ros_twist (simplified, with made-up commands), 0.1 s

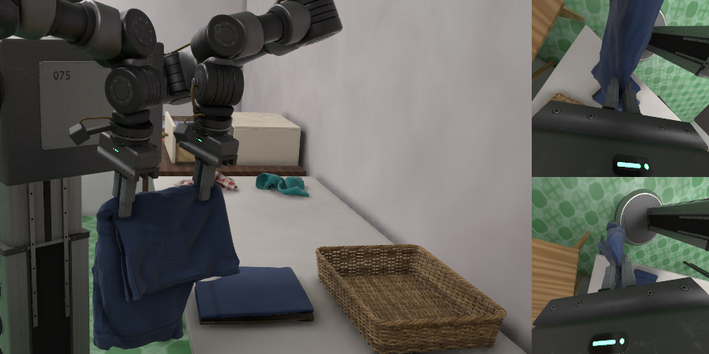R 372 -85 351, -17 -1 -98, -99 0 17, 7. L 372 88 351, -17 0 -99, -99 -1 17, 8. Base. Camera 1216 -635 666, -66 71 -24, 72 69 6

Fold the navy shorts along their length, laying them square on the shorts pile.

right_twist: {linear: {x: 0.000, y: 0.000, z: 0.000}, angular: {x: 0.00, y: 0.00, z: 0.00}}
right_gripper: {position: 0.004}
left_twist: {linear: {x: 0.000, y: 0.005, z: 0.002}, angular: {x: 0.00, y: 0.00, z: 0.00}}
left_gripper: {position: 0.005}
cmd_vel: {linear: {x: 0.000, y: 0.000}, angular: {z: 0.67}}
